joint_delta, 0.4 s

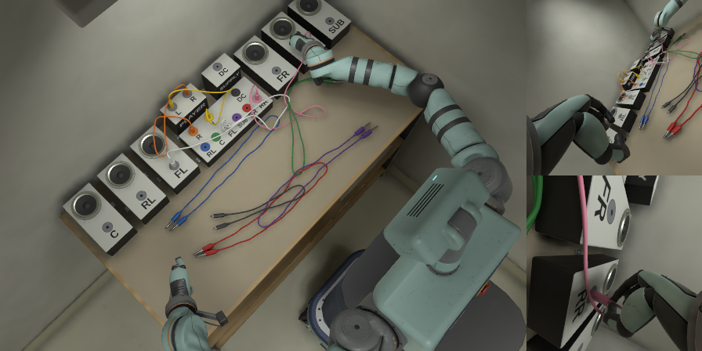R joints 74 49 -58 63 34 -67 30, 755 -374 94, 26 -78 -57, 95 32 0, 0, tips 15 32 90, 15 46 92, 5 38 53. L joints 85 122 -77 119 138 -33 -19, 473 388 230, 23 -13 -96, -84 48 -26, 12, tips 14 -22 90, 14 -57 91, 5 -37 62. Torso joints 160. Base. Camera 216 390 1421, 23 -25 -94, -73 -68 0

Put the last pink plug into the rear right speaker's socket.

R497505502514500490505500t500494501i500507498m500499505 L502502501500503497500501t500500500i500500500m500500500 T499 B500500500
